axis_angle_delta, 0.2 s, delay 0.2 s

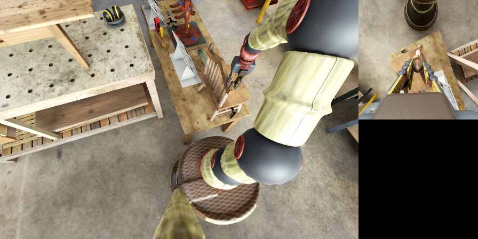R 438 -214 517, 0 0 -100, 31 95 0, 27. Base. Camera 32 177 1236, 35 -8 -93, -23 -97 0

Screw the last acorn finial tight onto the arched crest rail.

position: -0.1 -0.1 0.1; rotation: 0.10 0.46 -0.88 0.2; gripper: 4.2
